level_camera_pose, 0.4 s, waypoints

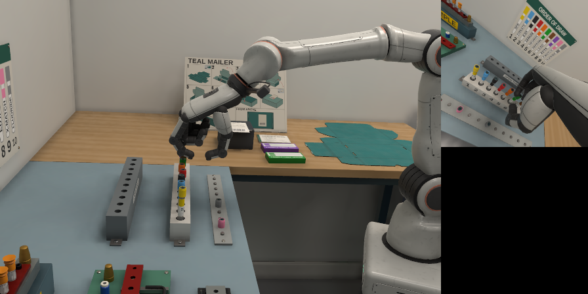R -30 386 1002, -4 100 1, -100 -4 -7, 12, tips 25 43 155, 25 90 156, 9 63 103, -14 56 92, -31 56 84. Camera 514, 2 33 94, 100 -6 0
R493597501496600501400496493012t500500500i500500500m500500500r500500500l500500500

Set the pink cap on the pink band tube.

R506602477493600500401493493012m500499503r500501501l501500501
